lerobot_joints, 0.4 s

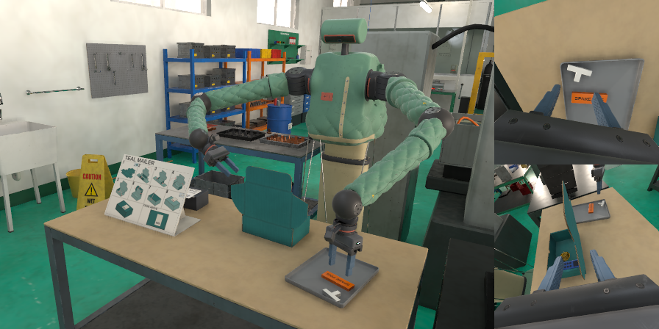R joints 65 59 -79 100 128 -51 -70, 765 -230 267, 1 83 -56, 100 -4 -4, 50. L joints 82 31 -108 58 96 -66 0, 987 316 112, 1 0 -100, -45 -89 0, 60. Torso joints 853. Base. Camera 2020 575 745, -83 -48 -29, -51 86 2
{"right_j1.pos": 64.8, "right_j2.pos": 59.4, "right_j3.pos": -79.3, "right_j4.pos": 99.6, "right_j5.pos": 128.3, "right_j6.pos": -51.1, "right_j7.pos": -70.2, "right_grip.pos": 45, "left_j1.pos": 81.7, "left_j2.pos": 31.1, "left_j3.pos": -108.5, "left_j4.pos": 57.9, "left_j5.pos": 96.0, "left_j6.pos": -65.8, "left_j7.pos": 0.0, "left_grip.pos": 55, "t1.pos": 853.2, "forward.pos": 0.0, "left.pos": 0.0, "turn_left.pos": 0.0}

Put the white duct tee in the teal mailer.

{"right_j1.pos": 64.8, "right_j2.pos": 59.4, "right_j3.pos": -79.4, "right_j4.pos": 99.6, "right_j5.pos": 128.3, "right_j6.pos": -51.1, "right_j7.pos": -70.2, "right_grip.pos": 45, "left_j1.pos": 78.1, "left_j2.pos": 28.9, "left_j3.pos": -107.4, "left_j4.pos": 53.6, "left_j5.pos": 95.2, "left_j6.pos": -64.1, "left_j7.pos": -3.1, "left_grip.pos": 30, "t1.pos": 853.2, "forward.pos": 0.1, "left.pos": 0.0, "turn_left.pos": 0.0}
